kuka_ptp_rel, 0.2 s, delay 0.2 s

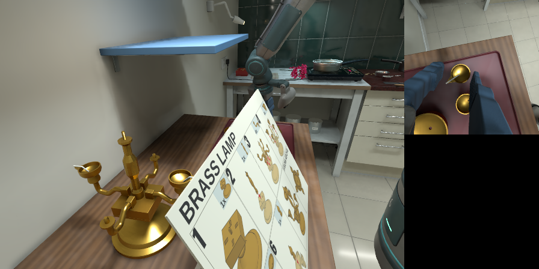R joints 21 49 94 -35 40 -69, 561 -303 58, -10 -36 -93, -97 25 0, 56. Torso joints 253. Base. Camera 300 524 412, 53 -72 -45, -82 -57 -5

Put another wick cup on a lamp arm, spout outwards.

PTP_REL {A1 0.19, A2 1.14, A3 -0.54, A4 -0.52, A5 -0.55, A6 0.45}
